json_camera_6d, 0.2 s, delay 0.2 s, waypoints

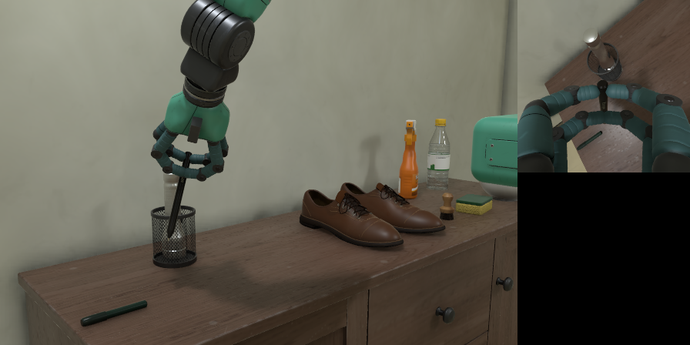R -119 -5 828, -26 71 66, 96 23 14, 6, tips 18 -11 130, 18 10 130, -18 6 129, -18 -5 130. Camera 329, -1 -98 -17
{"arm": {"position": [-0.119, -0.005, 0.828], "rotation": [0.048, -0.671, 0.740, 0.963, 0.227, 0.144], "gripper": 0.006, "thumb": [0.018, -0.011, 0.130], "index": [0.018, 0.010, 0.130], "middle": [-0.018, 0.006, 0.129], "ring": [-0.018, -0.005, 0.130]}}

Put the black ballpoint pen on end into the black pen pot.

{"arm": {"position": [-0.151, -0.049, 0.862], "rotation": [-0.071, -0.850, 0.522, 0.982, 0.031, 0.184], "gripper": 0.000, "thumb": [0.018, -0.003, 0.125], "index": [0.018, -0.003, 0.122], "middle": [-0.018, -0.005, 0.122], "ring": [-0.018, 0.007, 0.122]}}
